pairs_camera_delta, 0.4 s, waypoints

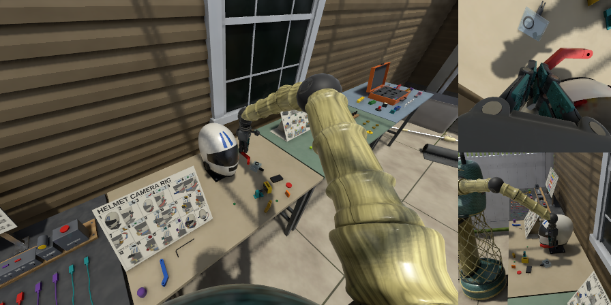R 91 -22 1114, 1 76 65, -42 59 -69, 7. Base. Head -15 40. Camera 1684, 0 -77 -64

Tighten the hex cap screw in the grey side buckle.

position x=-7 y=+3 z=-4 rotation rx=-0.2 ry=+25.6 rz=+21.5 grip=-7 | base forward=+0 left=+0 turn_left=+0.0
